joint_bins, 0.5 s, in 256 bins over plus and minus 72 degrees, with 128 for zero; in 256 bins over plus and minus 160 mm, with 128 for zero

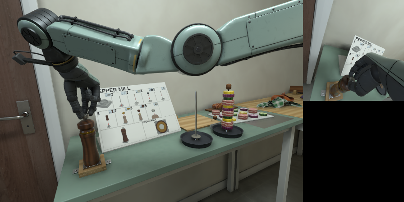R joints -20 70 39 -39 -110 84, 811 136 207, 0 0 -100, 21 -98 0, 15, tips 20 38 148, 31 72 149, 8 73 149, -13 49 72. Torso joints 589. Base. Camera 404 488 325, 40 -90 -19, -92 -39 -6

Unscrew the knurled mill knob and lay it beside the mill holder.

128 126 128 129 130 127 0 129 134 125 127 126 127 128 125 127 128 129 126 128 128 128 128
